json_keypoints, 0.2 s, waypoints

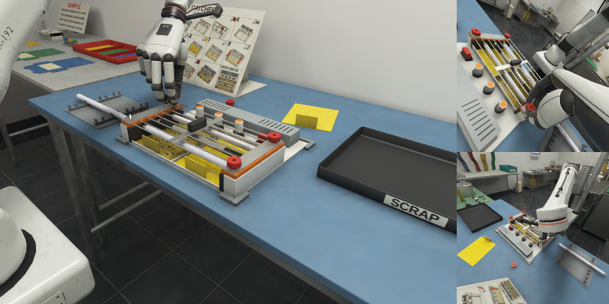R 593 160 84, -1 1 -100, -91 -41 1, 18, tips 23 47 176, 34 86 177, 9 87 177, -14 58 87, -30 57 78. Base. Camera 68 -472 380, 67 55 -50, 64 -77 1
{"arm": {"points": [594.6, 159.5, 204.3, 610.8, 167.9, 84.2, 576.2, 152.3, 84.4], "thumb": [22.6, 47.2, 176.2], "index": [33.6, 86.4, 176.8], "middle": [8.9, 86.6, 177.3], "ring": [-14.2, 58.0, 86.6], "little": [-29.8, 57.2, 78.3]}, "base": [0.0, 0.0, 0.000]}

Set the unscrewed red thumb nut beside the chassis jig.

{"arm": {"points": [593.8, 159.7, 204.5, 600.2, 167.7, 84.4, 585.0, 150.7, 84.6], "thumb": [22.4, 59.5, 172.5], "index": [32.6, 83.1, 175.8], "middle": [8.9, 80.9, 175.3], "ring": [-14.2, 58.9, 82.7], "little": [-29.9, 58.2, 75.3]}, "base": [-0.1, 0.0, 0.000]}
